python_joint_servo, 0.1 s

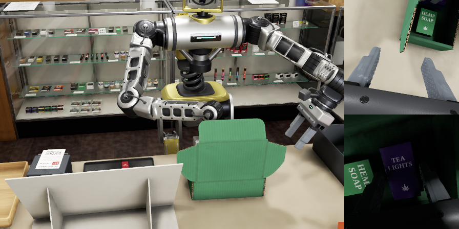R joints 53 18 -65 88 45 -94 62, 482 -57 56, 18 -1 -98, -6 -100 0, 50. L joints 74 31 -55 60 92 -93 -66, 571 169 217, -2 -50 -87, -100 3 0, 60. Torso joints 445. Base. Camera 1477 -344 818, -87 14 -47, 15 99 0
right.servo_j([0.925, 0.306, -1.142, 1.532, 0.782, -1.634, 1.087])
right.gripper.move(0.050)
left.servo_j([1.284, 0.538, -0.965, 1.052, 1.609, -1.624, -1.147])
left.gripper.move(0.060)
torso.move(0.445)
base.move(0.000, 0.000, 0.000)

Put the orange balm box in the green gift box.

right.servo_j([0.978, 0.362, -1.096, 1.627, 0.852, -1.725, 1.094])
left.servo_j([1.286, 0.537, -0.965, 1.052, 1.609, -1.626, -1.145])
